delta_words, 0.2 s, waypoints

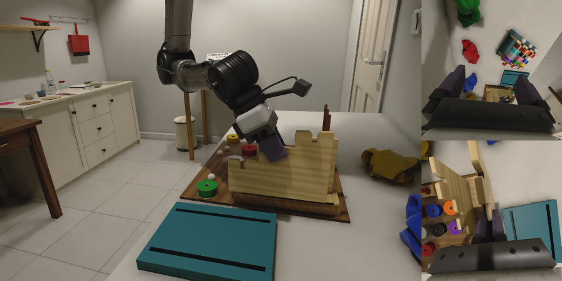R 120 207 472, 47 87 -16, -31 0 -95, 8. L 139 -46 4, 0 100 0, -95 0 32, 94. Base. Camera 356, -2 35 94, 100 6 0

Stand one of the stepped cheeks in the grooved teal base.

R left 39 down 2 near 32 tipaway 0 close 8 L right 0
